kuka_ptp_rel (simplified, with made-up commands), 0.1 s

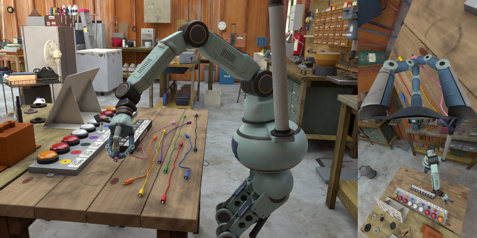R joints -27 44 84 67 43 64, 486 454 73, -3 74 -67, 2 -67 -74, 2, tips 0 -6 142, 10 1 144, -10 1 144. Torso joints 266. Base. Camera 200 1369 464, 9 -96 -27, -100 -9 1

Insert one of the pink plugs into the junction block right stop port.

PTP_REL {A1 0.83, A2 -1.39, A3 -1.94, A4 -7.08, A5 3.09, A6 5.09}
GRIP(22.0)
